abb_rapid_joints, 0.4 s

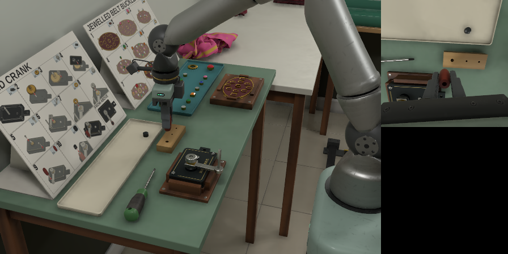R joints 12 24 13 102 -6 55 -6, 543 -16 101, 1 0 -100, 16 -99 0, 21. Torso joints 463. Camera 129 976 729, 28 -81 -52, -95 -32 -1
MoveAbsJ [12.0,23.6,13.0,101.5,-6.4,55.2,-5.6], vmax, fine, tool0;
g_MoveTo 21.1;
Set_torso [462.9];

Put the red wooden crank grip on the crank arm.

MoveAbsJ [9.2,11.0,15.3,113.8,-3.5,55.7,-1.3], vmax, fine, tool0;
g_MoveTo 0.4;
